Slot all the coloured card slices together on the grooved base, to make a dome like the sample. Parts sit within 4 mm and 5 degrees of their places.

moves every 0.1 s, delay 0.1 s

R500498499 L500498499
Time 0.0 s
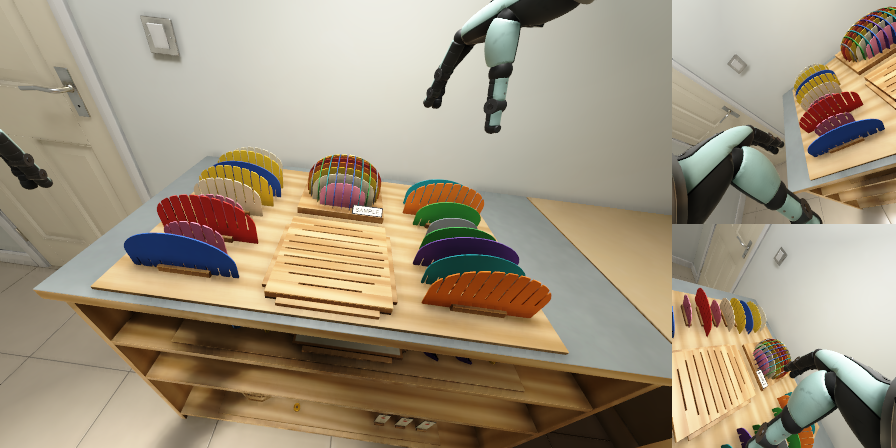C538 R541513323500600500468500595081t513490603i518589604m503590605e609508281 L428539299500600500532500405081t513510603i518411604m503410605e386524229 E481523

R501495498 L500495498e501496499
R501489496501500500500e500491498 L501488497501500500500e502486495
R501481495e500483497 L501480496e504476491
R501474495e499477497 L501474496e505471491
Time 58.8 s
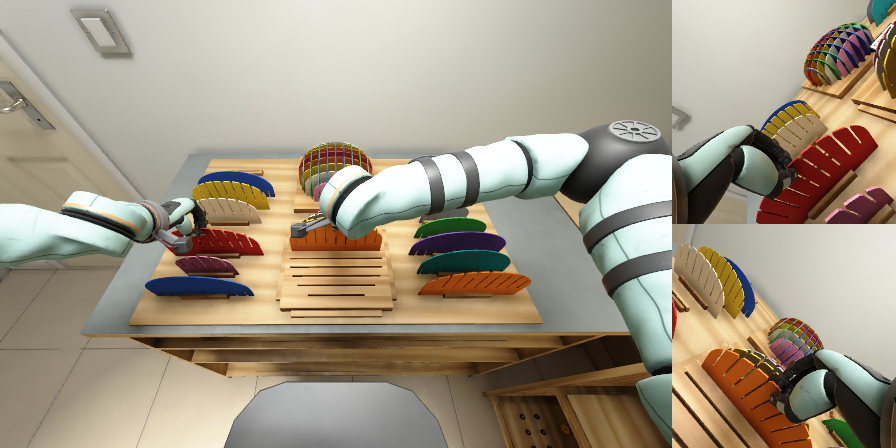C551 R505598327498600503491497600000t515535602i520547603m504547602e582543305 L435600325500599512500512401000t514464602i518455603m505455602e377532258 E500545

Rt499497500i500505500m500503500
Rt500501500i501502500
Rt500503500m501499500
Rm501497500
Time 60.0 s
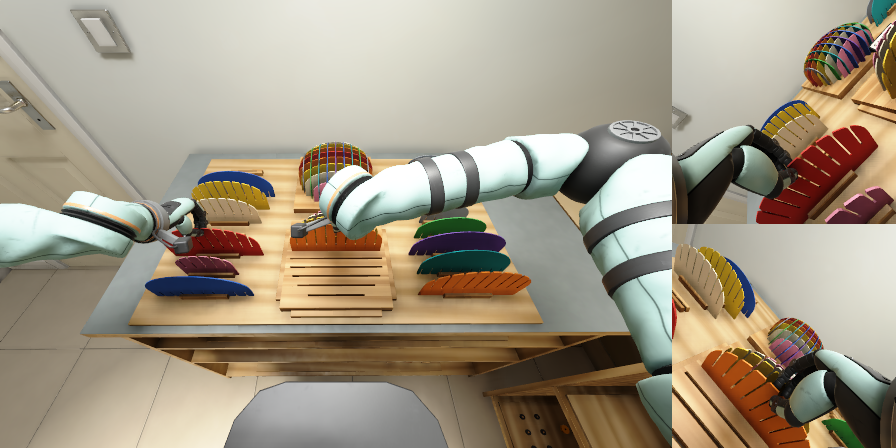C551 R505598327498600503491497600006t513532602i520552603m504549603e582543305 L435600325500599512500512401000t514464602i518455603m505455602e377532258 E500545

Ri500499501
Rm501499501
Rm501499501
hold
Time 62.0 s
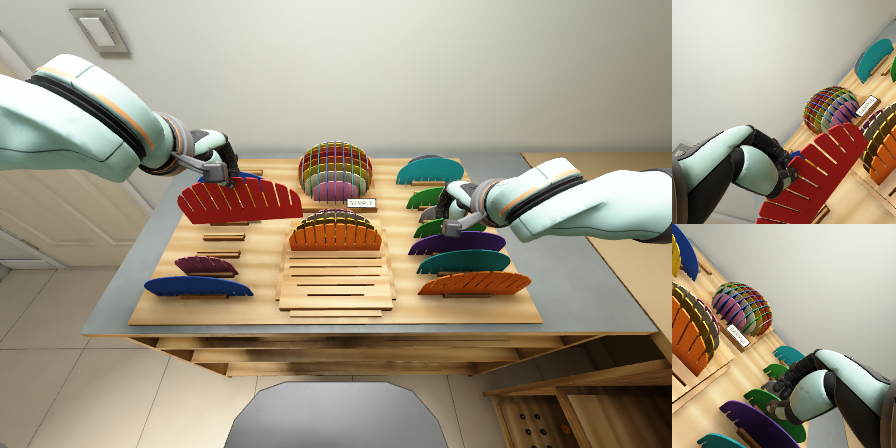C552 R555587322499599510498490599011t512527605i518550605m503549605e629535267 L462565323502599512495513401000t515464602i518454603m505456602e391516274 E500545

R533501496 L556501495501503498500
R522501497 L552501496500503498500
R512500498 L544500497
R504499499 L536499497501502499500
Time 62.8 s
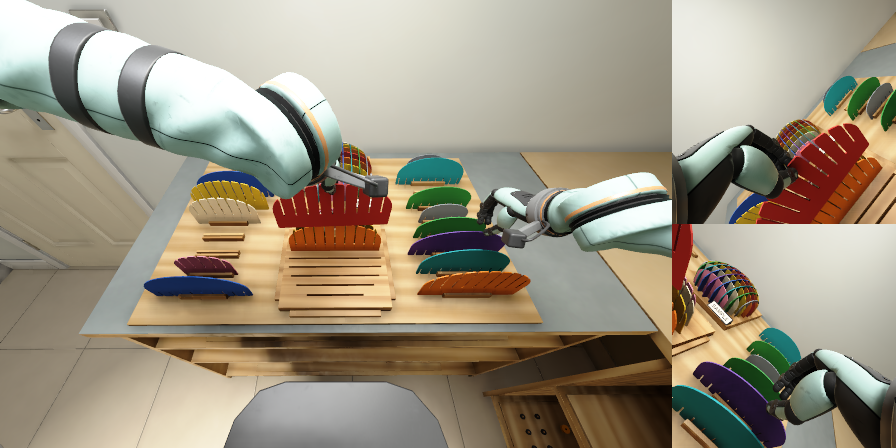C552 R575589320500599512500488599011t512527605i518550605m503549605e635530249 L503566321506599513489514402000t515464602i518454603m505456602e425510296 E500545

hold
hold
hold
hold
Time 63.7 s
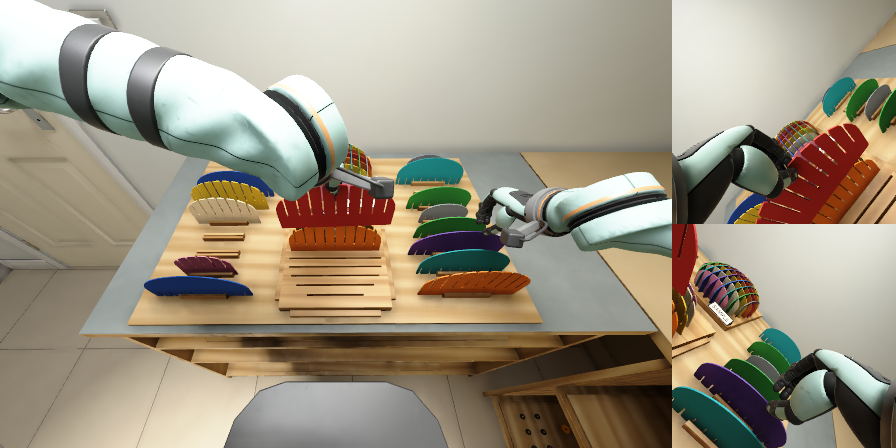C551 R574589320500599512500488599011t512527605i518550605m503549605e635530250 L504566321506599514489514402000t515464602i518454603m505456602e426510296 E500545

L499499499499500500500
L500504500497501502500
L500511501494502504500
L500519501495502503500
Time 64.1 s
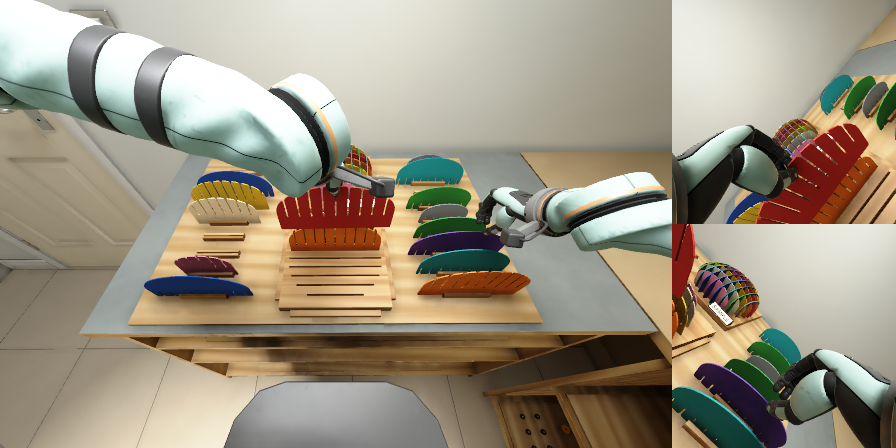C551 R574589320500599512500488599011t512527605i518550605m503549605e635530250 L504568321504599510488511401000t515464602i518454603m505456602e426511297 E500545

L500525500
L499532499
L499537498
L498533498
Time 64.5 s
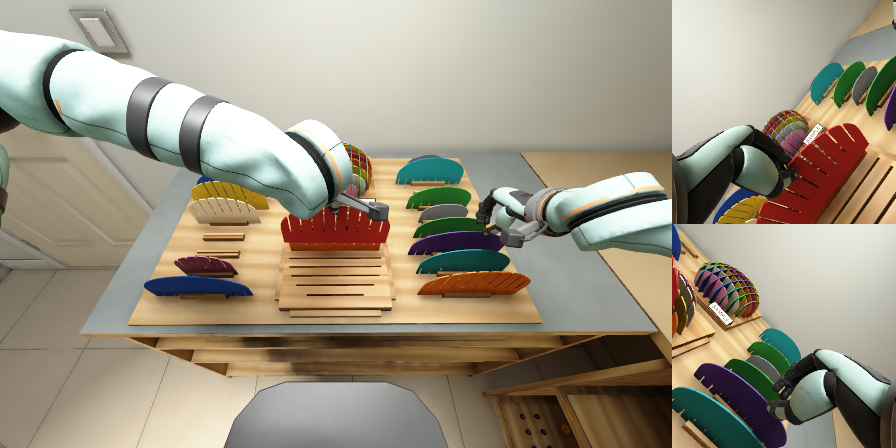C552 R574589320500599512500488599011t512527605i518550605m503549605e635530250 L505579321502600507487507401000t515464602i518454603m505456602e428518300 E500545

L498525499
L499515499
L499507499
L499502499
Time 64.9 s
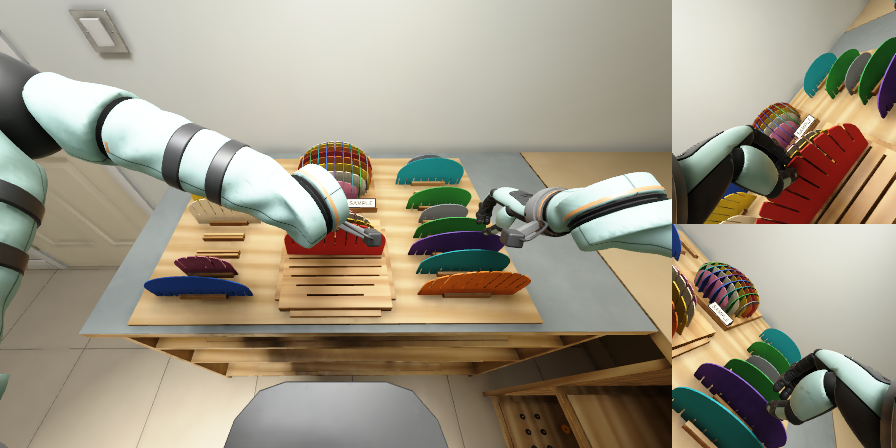C552 R574589320500599512500488599011t512527605i518550605m503549605e635530250 L504591321502600507487507401000t515464602i518454603m505456602e429525303 E500545

hold
hold
hold
L499500498500500501500
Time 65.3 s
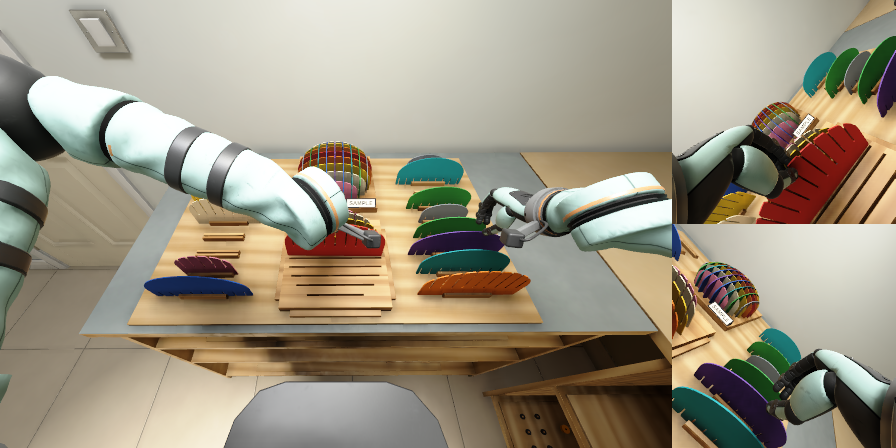C551 R574589320500599512500488599011t512527605i518550605m503549605e635530250 L504592321502600507487507401000t515464602i518454603m505456602e429526303 E500545

L499503498
L499503498501500500500
L499502498
L499501499
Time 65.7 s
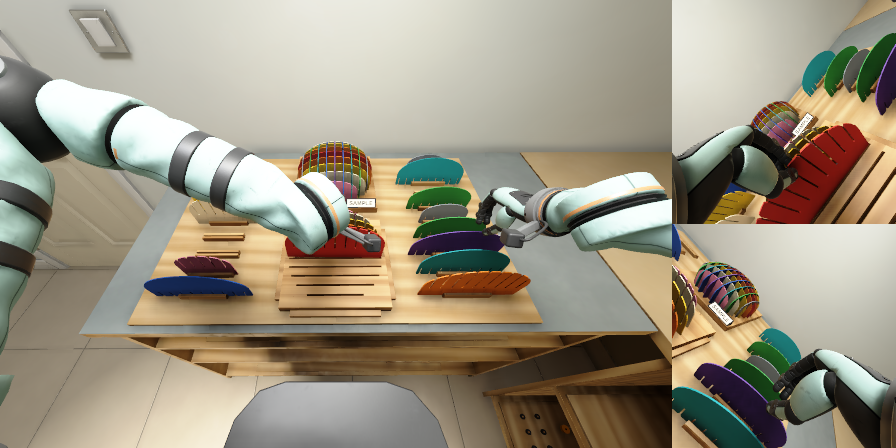C552 R574589320500599512500488599011t512527605i518550605m503549605e635530250 L504593321501600507486508401000t515464602i518454603m505456602e430527303 E500545

L499501501
L500501500
L500501499
L500500498
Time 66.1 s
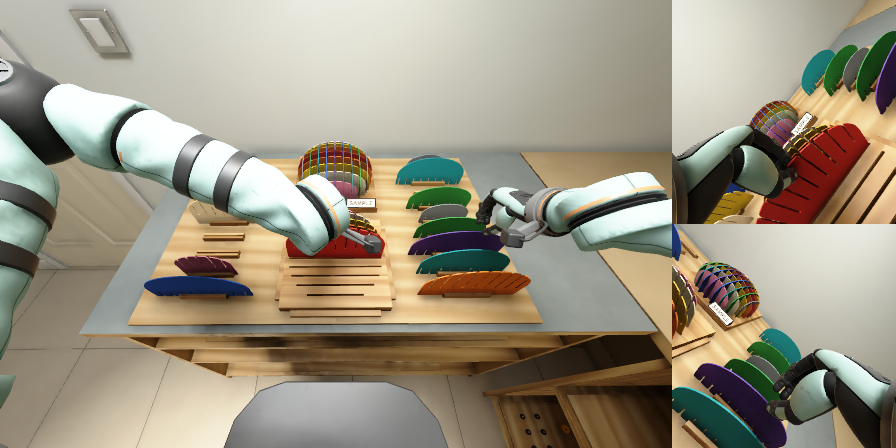C552 R574589320500599512500488599011t512527605i518550605m503549605e635530250 L505595321501600508486508401000t515464602i518454603m505456602e430528304 E500545

L500500498
L499501499
L498501499500500499500
L497502499500500498500
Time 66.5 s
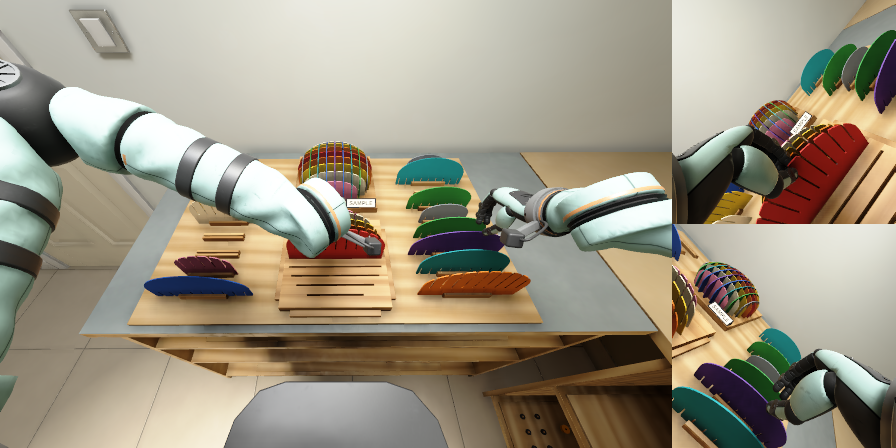C551 R574589320500599512500488599011t512527605i518550605m503549605e635530250 L505595321501600508486508401000t515464602i518454603m505456602e431528304 E500545

L496502499500500498500
L497501499
L499500498500500499500
hold
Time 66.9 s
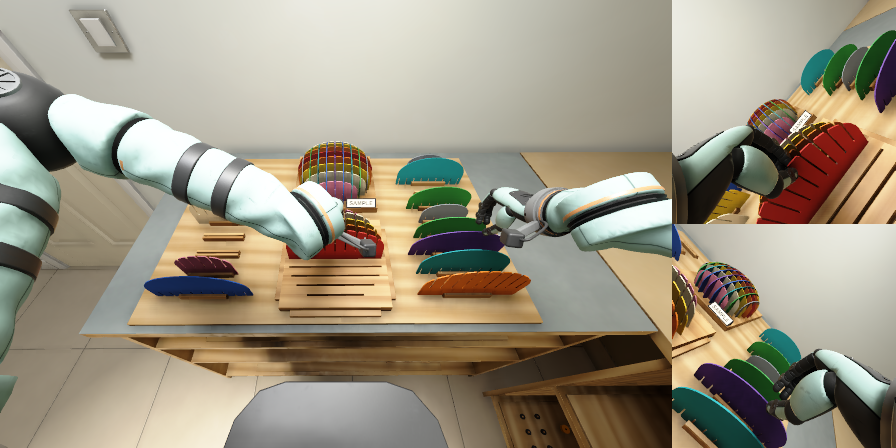C552 R574589320500599512500488599011t512527605i518550605m503549605e635530250 L504597321504600507487508401000t515464602i518454603m505456602e429530304 E500545

L499498499
Lt499501499i500497500m500495501
Lt498506500i500496500
Lt499506500i499496500m501494502
Lt499507500i499496500m501496501
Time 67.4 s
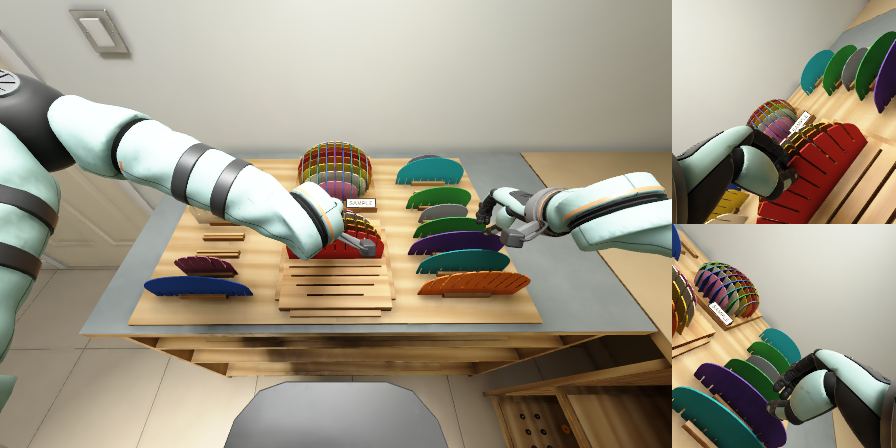C552 R574589320500599512500488599011t512527605i518550605m503549605e635530250 L504597321504600507487508401001t514466601i518452603m505452602e429530304 E500545

Lt499503501i500497501m500499501
Lt499501502i500502501m499501501
Li500504500m498502501
Lt500501501i500503500
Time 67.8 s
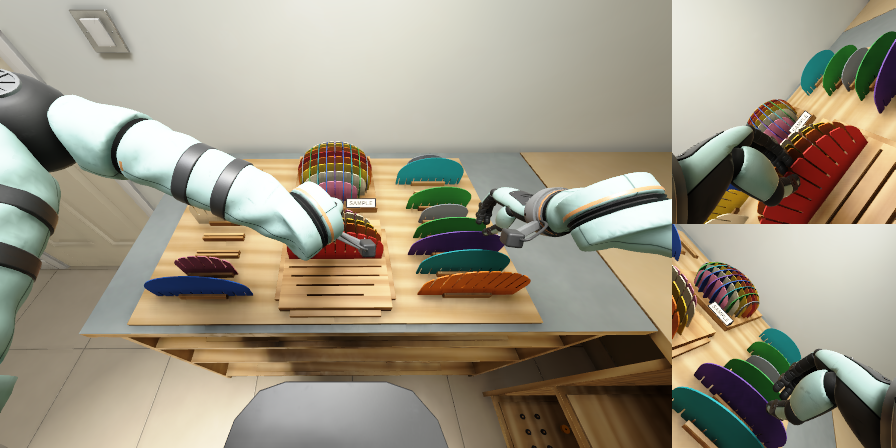C551 R574589320500599512500488599011t512527605i518550605m503549605e635530250 L504597321504600507487508401010t513472602i517449604m505449604e429530304 E500545

Lt500501501i500500501
hold
hold
Li500499501m500500501
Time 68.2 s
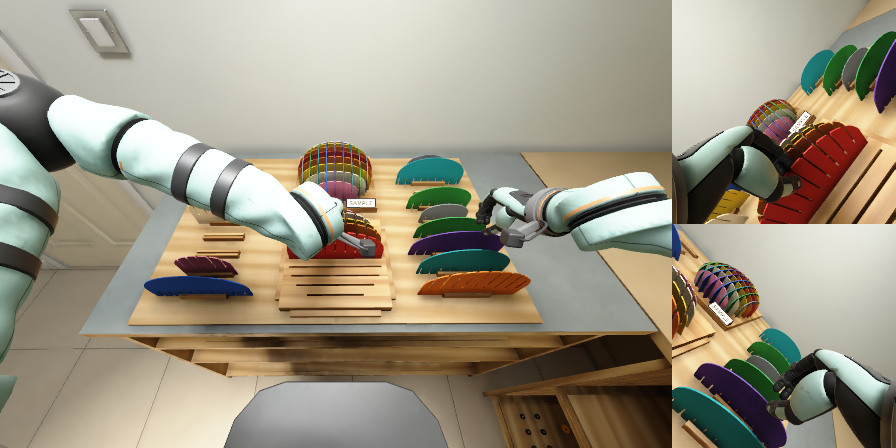C552 R574589320500599512500488599011t512527605i518550605m503549605e635530250 L504597321504600507487508401009t512473604i517450605m503451605e429530304 E500545

hold
Lt500501500
L499498499
L499490499
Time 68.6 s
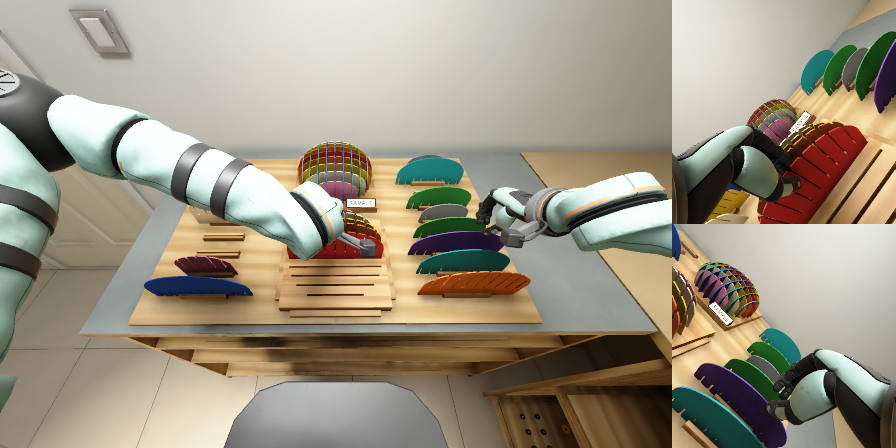C551 R574589320500599512500488599011t512527605i518550605m503549605e635530250 L504597321504600507487508401010t512473604i517449605m503451606e429530304 E500545

L498479499
L491470500500499500500
L481465502
L462476505501498501500
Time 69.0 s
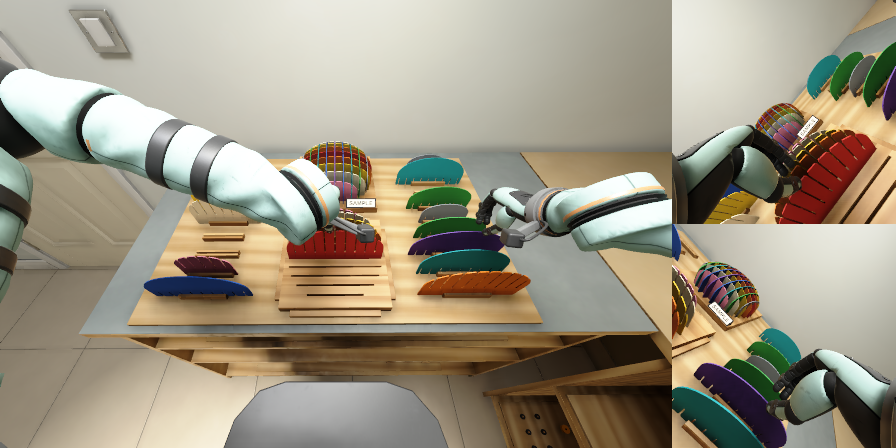C552 R574589320500599512500488599011t512527605i518550605m503549605e635530250 L502589321504600508487508401011t512474604i517449606m503451606e426525302 E500545

L445493508501497501500
L437503510501496501500
L436505510501495501500
L438505510501495501500
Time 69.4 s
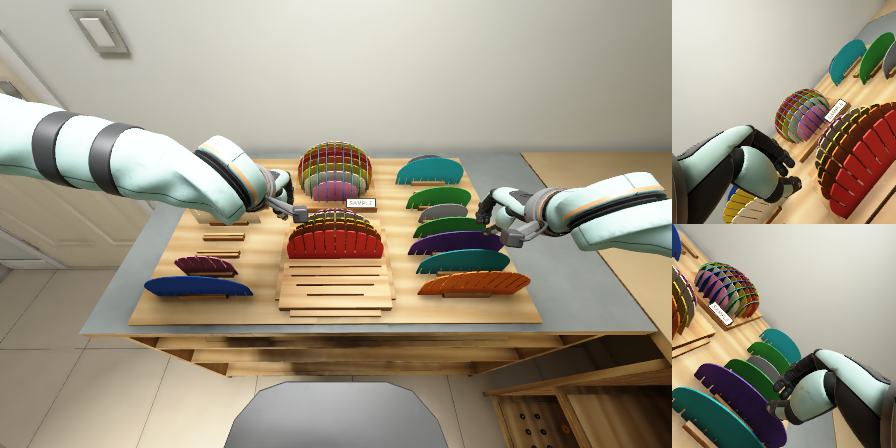C552 R574589320500599512500488599011t512527605i518550605m503549605e635530250 L478584326503600509492509401011t512474604i517449606m503451606e406523292 E500545

L439505509502496501500
L440505509502496502500e463505458
L443505509501496502500e471500460
L451504508501497501500
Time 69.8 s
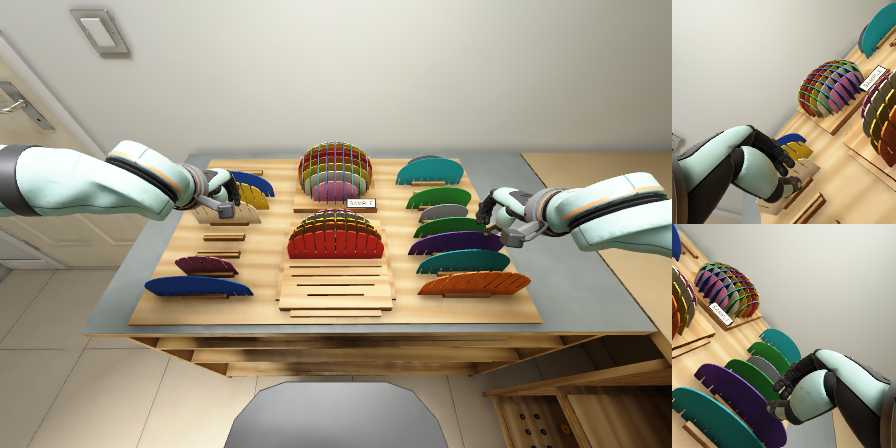C551 R575589320500599512500488599011t512527605i518550605m503549605e635530250 L455587330501599511497511401011t512474604i517449606m503451606e386527274 E500545

L460503506
L471501504
L482501502
L491500501500499500500
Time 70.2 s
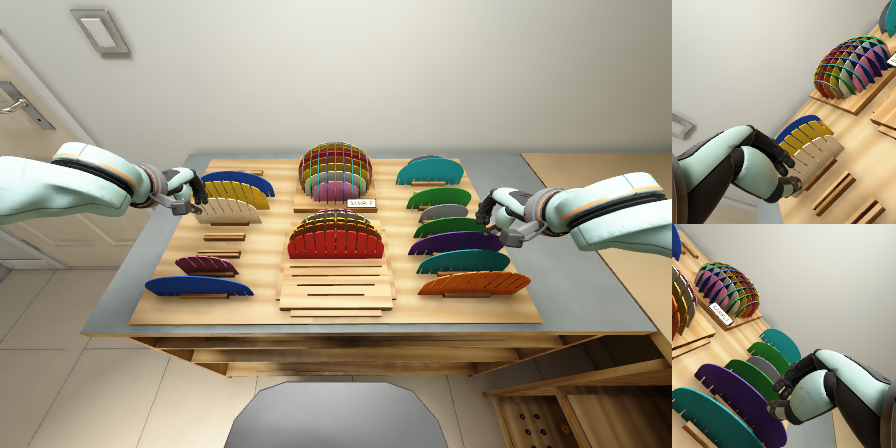C551 R575589320500599512500488599011t512527605i518550605m503549605e635530250 L436589333500599512500512401011t512474604i517449606m503451606e379527261 E500545

hold
hold
hold
hold
L501498499
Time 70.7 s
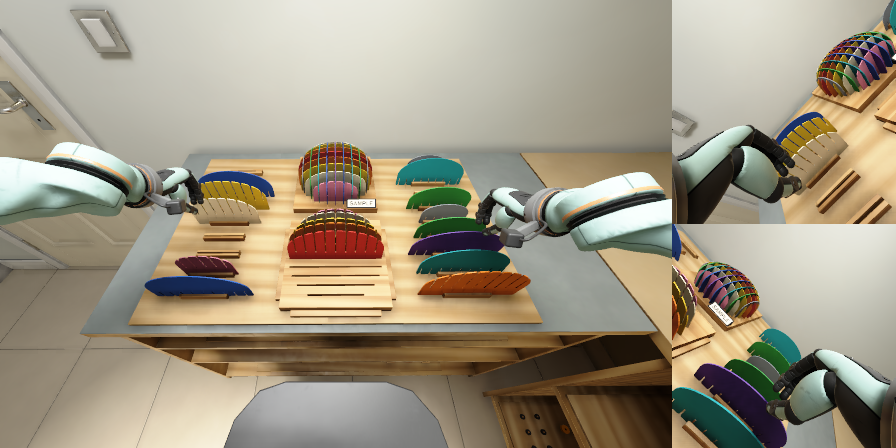C551 R575589320500599512500488599011t512527605i518550605m503549605e635530250 L434589334500599512501512401011t512474604i517449606m503451606e378527260 E500545

hold
L501499499
hold
hold
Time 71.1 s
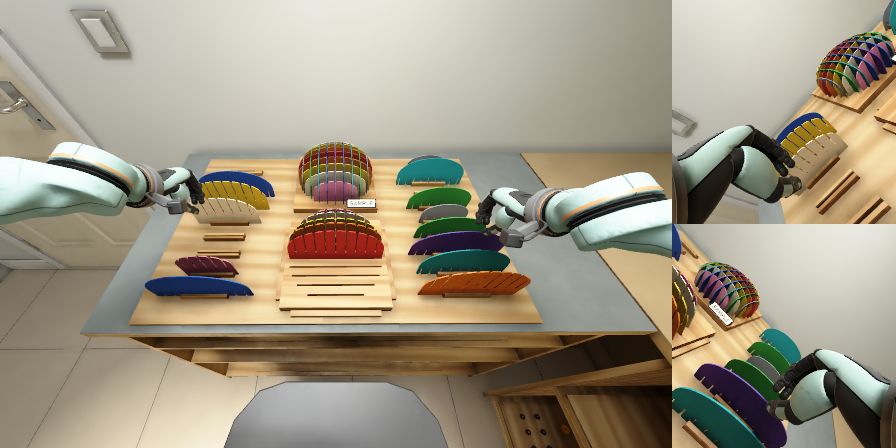C551 R575589320500599512500488599011t512527605i518550605m503549605e635530250 L435589334500599512501512401011t512474604i517449606m503451606e378527260 E500545

hold
B497500500
B485500500
B470500500
B460500500
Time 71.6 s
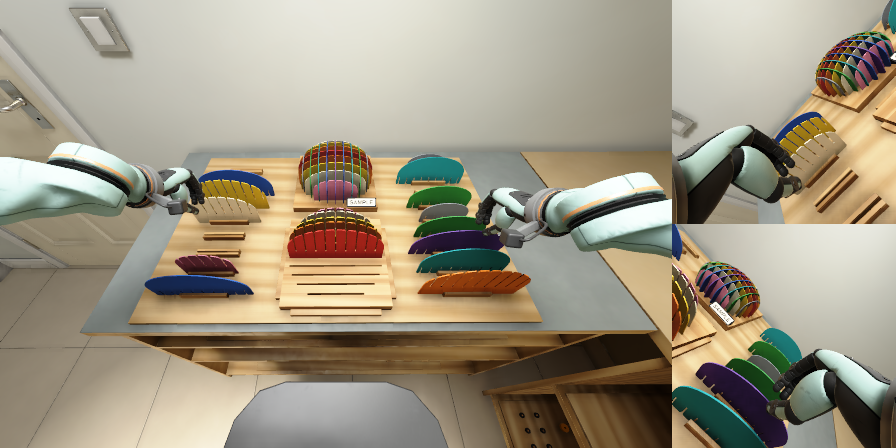C552 R575589320500599511500489599011t512527605i518550605m503549605e635530247 L435590333500599512501512401011t512474604i517449606m503451606e378527257 E500545

B459500500
R500497496501500500500 L500497496 B468499500
B484499500
hold
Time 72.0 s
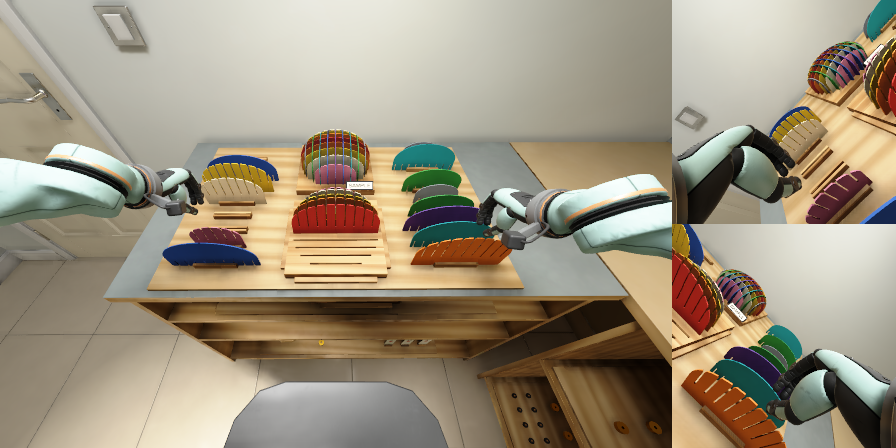C551 R575588321500599513500487599011t512527605i518550605m503549605e635530253 L435588334500599513501513401011t512474604i517449606m503451606e379528263 E500545

hold
hold
hold
hold
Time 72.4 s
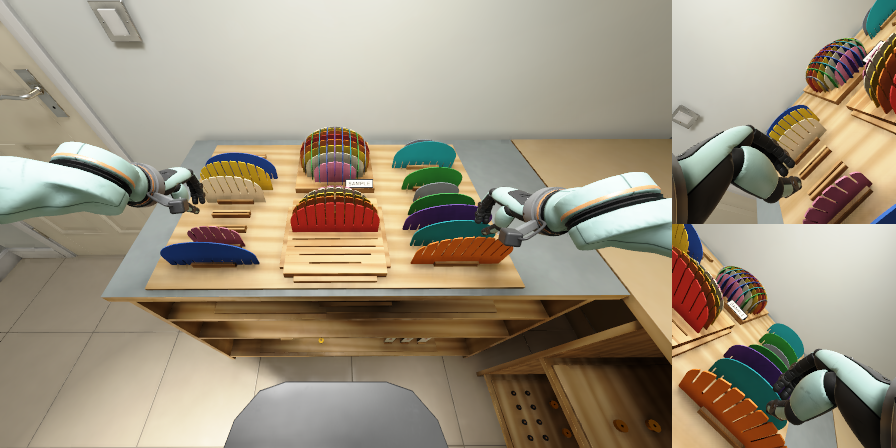C552 R575590320500599511500489599011t512527605i518550605m503549605e635530248 L435590333500599511501511401011t512474604i517449606m503451606e378527258 E500545

hold
hold
hold
hold
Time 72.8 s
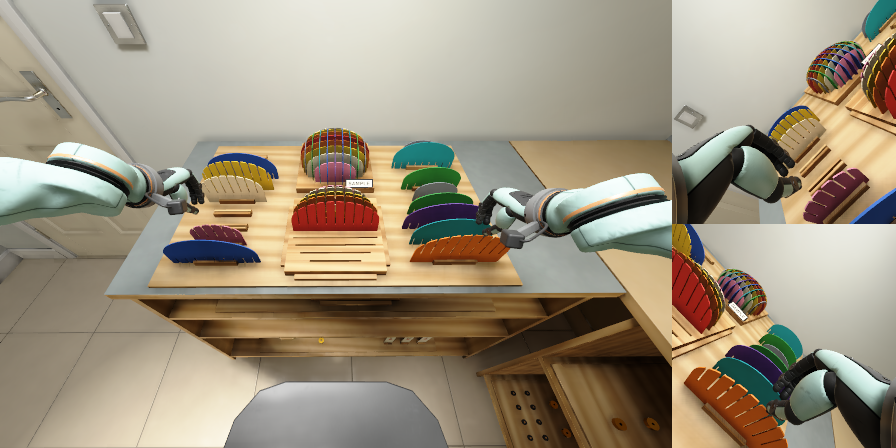C551 R575589320500599512500488599011t512527605i518550605m503549605e635530251 L435589334500599512501512401011t512474604i517449606m503451606e378528261 E500545

L499506498i500498500m500496500
L499514494t500501501i500497500
L500522495
L500528498t500501500
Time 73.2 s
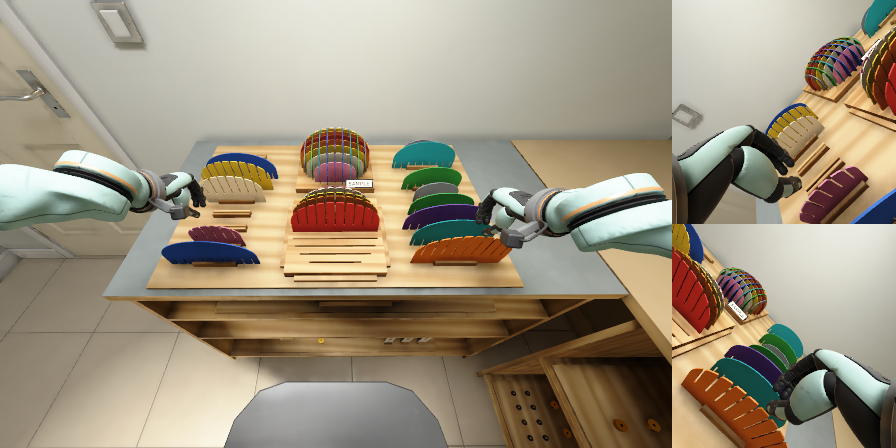C551 R575589320500599512500488599011t512527605i518550605m503549605e635530250 L434593333500599512501512401013t512474604i517448605m503448605e378529260 E500545

L500528499
L500523500
L500515499
L500508498
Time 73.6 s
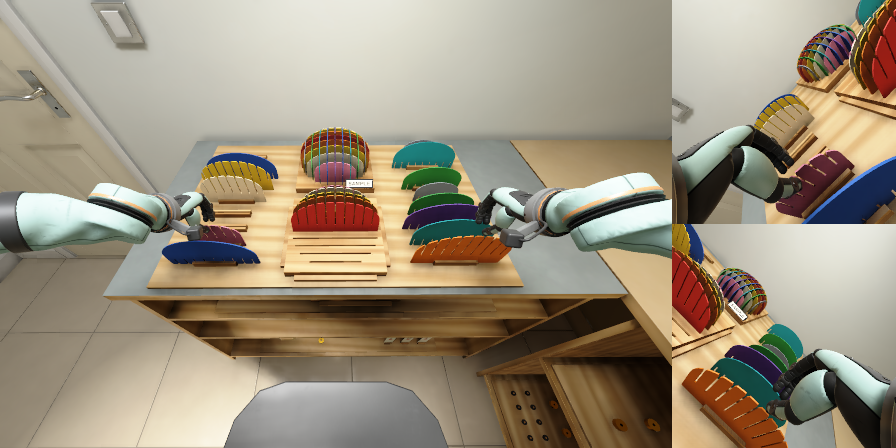C551 R575589320500599512500488599011t512527605i518550605m503549605e635530250 L435605333500599512500512401015t512475604i517447606m503447606e379534264 E500545

L500503498
hold
hold
hold
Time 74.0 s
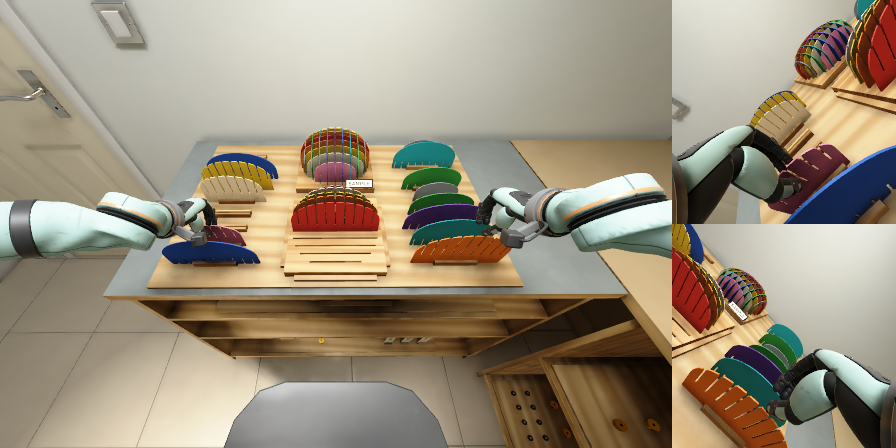C551 R575589320500599512500488599011t512527605i518550605m503549605e635530250 L434607333500599512501512401015t512475604i517447606m503447606e379536265 E500545

Lt501491499i500508498m500508497
Lt503485495i501508497
Lt503485495i500508497m501508496
Lt503487495i500508497m501508496
Lt502487494i499508497m501507496
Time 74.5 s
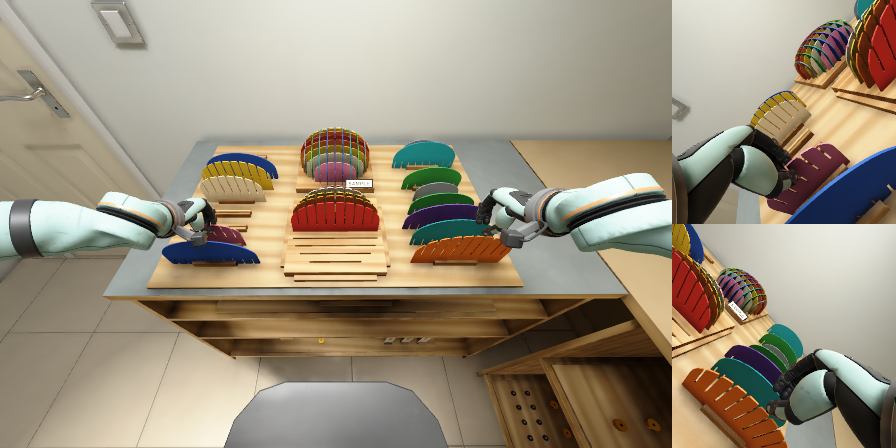C551 R575589320500599512500488599011t512527605i518550605m503549605e635530250 L434607333500599512501512401000t514465602i518453603m503453603e379536265 E500545

Lt502486493m500507496
Lt502485493m500507496
Lt502486493
hold
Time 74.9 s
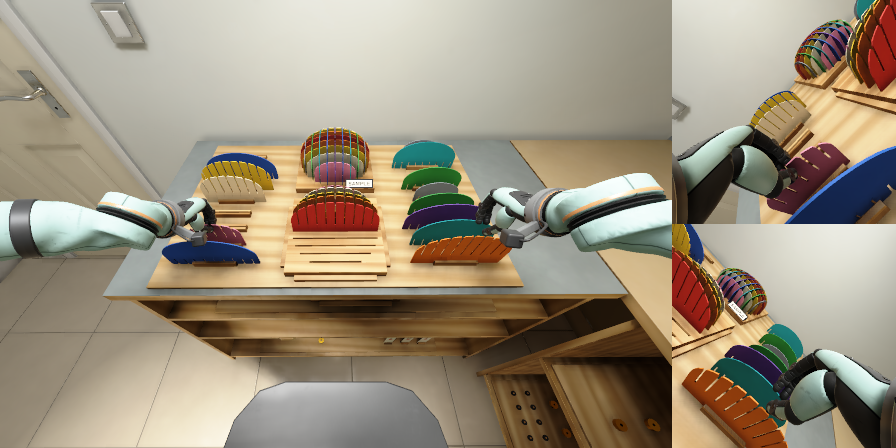C551 R575589320500599512500488599011t512527605i518550605m503549605e635530250 L434607333500599512500512401000t514464602i517454603m504454602e379536265 E500545

hold
L500489499
L500478499
L500467499
L500456499
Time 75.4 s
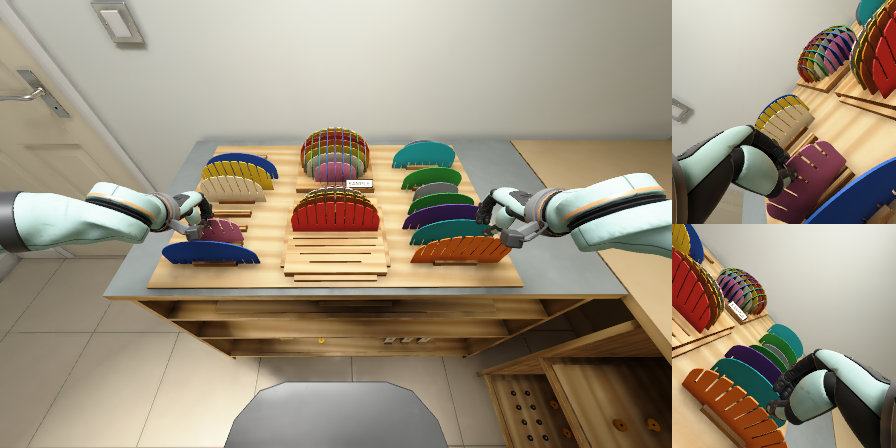C551 R575589320500599512500488599011t512527605i518550605m503549605e635530250 L435601333500599512500512401000t515463601i517454603m504456602e379534263 E500545

L503447499m500505497
L508444498500501500500
L523451495e507482505
L539463491500502499500e514483519
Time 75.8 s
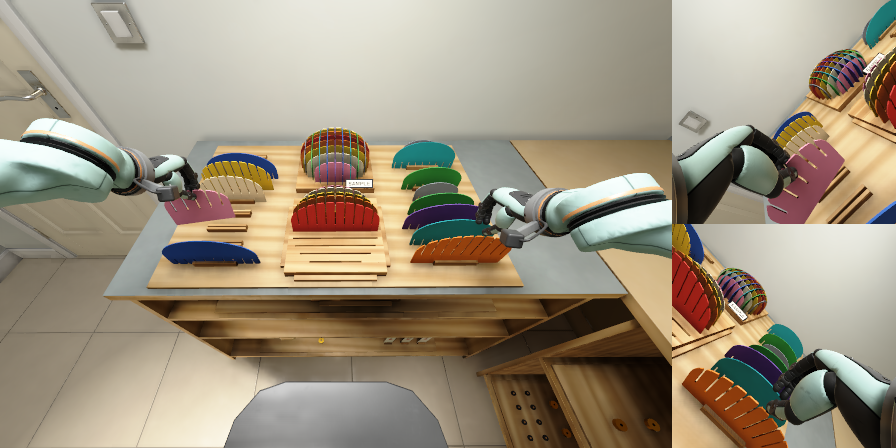C551 R575589320500599512500488599011t512527605i518550605m503549605e635530250 L437579332500599512500512401000t515463601i517453604m504456602e378526258 E500545

L551479489500503499500
L557492488
L559497488500502499500
L559499487501503499500
